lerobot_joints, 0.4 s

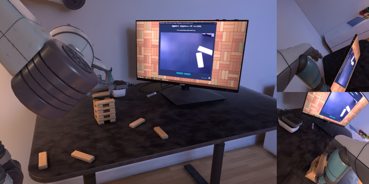R joints 38 41 -70 130 7 -92 79, 448 -66 126, -2 0 -100, 100 -9 -2, 45, tips 21 14 153, 22 105 155, 9 55 80. L joints 81 13 -38 83 32 -106 36, 815 33 600, 0 0 -100, -100 0 0, 119, tips 21 14 152, 30 -130 154, 6 -130 154. Torso joints 567. Camera 141 -918 424, 47 82 -32, 86 -50 -1
{"right_j1.pos": 37.8, "right_j2.pos": 41.2, "right_j3.pos": -69.9, "right_j4.pos": 129.7, "right_j5.pos": 7.1, "right_j6.pos": -91.7, "right_j7.pos": 78.6, "right_grip.pos": 38, "right_thumb_x.pos": 21.3, "right_thumb_y.pos": 14.2, "right_thumb_z.pos": 153.2, "right_index_x.pos": 21.8, "right_index_y.pos": 104.6, "right_index_z.pos": 154.6, "right_middle_x.pos": 8.9, "right_middle_y.pos": 55.0, "right_middle_z.pos": 79.6, "left_j1.pos": 81.0, "left_j2.pos": 12.8, "left_j3.pos": -38.0, "left_j4.pos": 83.4, "left_j5.pos": 32.1, "left_j6.pos": -105.8, "left_j7.pos": 36.4, "left_grip.pos": 100, "left_thumb_x.pos": 21.4, "left_thumb_y.pos": 13.5, "left_thumb_z.pos": 151.9, "left_index_x.pos": 29.9, "left_index_y.pos": -129.6, "left_index_z.pos": 153.6, "left_middle_x.pos": 5.8, "left_middle_y.pos": -130.1, "left_middle_z.pos": 154.5, "t1.pos": 566.6}

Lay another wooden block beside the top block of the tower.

{"right_j1.pos": 36.7, "right_j2.pos": 39.9, "right_j3.pos": -70.3, "right_j4.pos": 126.8, "right_j5.pos": 4.7, "right_j6.pos": -90.8, "right_j7.pos": 79.6, "right_grip.pos": 25, "right_thumb_x.pos": 22.4, "right_thumb_y.pos": 23.5, "right_thumb_z.pos": 153.2, "right_index_x.pos": 22.6, "right_index_y.pos": 94.8, "right_index_z.pos": 154.6, "right_middle_x.pos": 8.9, "right_middle_y.pos": 55.1, "right_middle_z.pos": 79.4, "left_j1.pos": 81.0, "left_j2.pos": 12.8, "left_j3.pos": -38.0, "left_j4.pos": 83.4, "left_j5.pos": 32.1, "left_j6.pos": -105.8, "left_j7.pos": 36.4, "left_grip.pos": 100, "left_thumb_x.pos": 21.3, "left_thumb_y.pos": 13.5, "left_thumb_z.pos": 151.9, "left_index_x.pos": 29.9, "left_index_y.pos": -129.6, "left_index_z.pos": 153.6, "left_middle_x.pos": 5.8, "left_middle_y.pos": -130.1, "left_middle_z.pos": 154.5, "t1.pos": 566.4}
